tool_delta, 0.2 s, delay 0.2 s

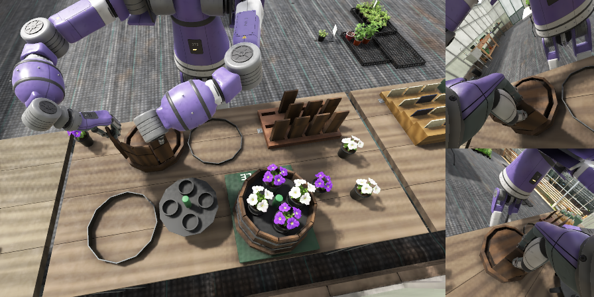R -420 650 461, 1 100 0, 79 0 62, 7, tips 15 35 125, 21 58 125, 4 57 125, -12 55 122. L -242 661 441, -1 100 -2, 54 -2 -84, 7, tips 15 -33 124, 22 -55 125, 4 -55 125, -12 -54 122. Base. Camera 838, -2 86 51, 100 3 0

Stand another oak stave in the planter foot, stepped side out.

R506505512500500495493t499518493i499490496m500497499r500496498 L500500500500500500493t500483494i499511495m500504498r501504498 B500500500
